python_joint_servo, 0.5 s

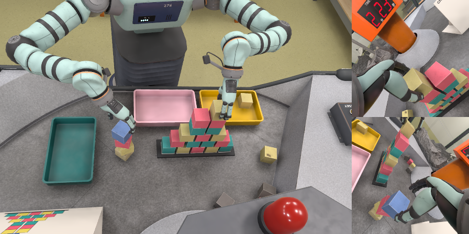R joints 68 71 -34 108 108 -82 27, 567 -208 232, 0 0 -100, 70 72 0, 68, tips 12 -1 104, 18 79 105, 3 80 106. L joints 95 56 -51 104 96 -104 89, 606 108 294, 1 -1 -100, -99 17 -1, 49, tips 13 -8 104, 18 -69 105, 3 -69 105. Torso joints 124. Base. Camera 1037 -256 1031, -49 24 -84, 25 96 13
right.servo_j([1.183, 1.239, -0.586, 1.889, 1.881, -1.425, 0.469])
right.gripper.move(0.068)
right.move_thumb(0.012, -0.001, 0.104)
right.move_index(0.018, 0.079, 0.105)
right.move_middle(0.003, 0.080, 0.106)
left.servo_j([1.652, 0.970, -0.899, 1.810, 1.669, -1.815, 1.550])
left.gripper.move(0.049)
left.move_thumb(0.013, -0.008, 0.104)
left.move_index(0.018, -0.069, 0.105)
left.move_middle(0.003, -0.069, 0.105)
torso.move(0.124)
base.move(0.000, 0.000, 0.000)

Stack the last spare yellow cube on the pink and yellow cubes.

right.move_thumb(0.013, -0.001, 0.104)
left.gripper.move(0.062)
left.move_thumb(0.013, -0.001, 0.104)
left.move_index(0.018, -0.077, 0.105)
left.move_middle(0.003, -0.077, 0.105)
